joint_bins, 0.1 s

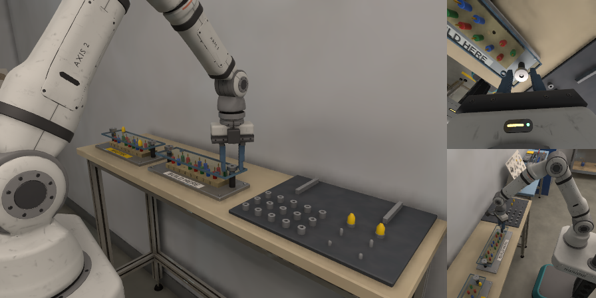R joints -14 28 107 0 45 -45, 558 122 73, 1 0 -100, 85 -52 0, 37. Torso joints 506. Base. Camera 48 -515 373, 58 76 -29, 80 -61 -1

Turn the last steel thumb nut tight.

128 128 128 128 128 128 0 128 128 128 128
